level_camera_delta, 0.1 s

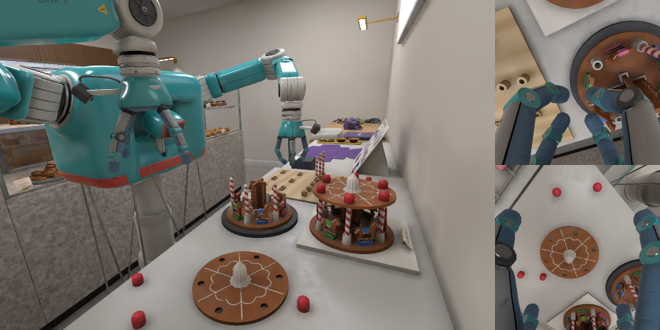R -168 88 412, 0 100 0, 46 0 89, 126, tips 0 -73 123, 72 0 123, 0 72 123, -72 0 123. L 129 198 742, 0 100 2, -10 2 -99, 26, tips 0 20 123, 20 0 123, 0 -20 123, -20 0 123. Base. Camera 1224, -1 27 96, 100 5 0

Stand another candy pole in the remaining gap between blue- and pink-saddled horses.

R500500500 L529499547499492500501t500500500i500500500m500500500r500500500 B500500500
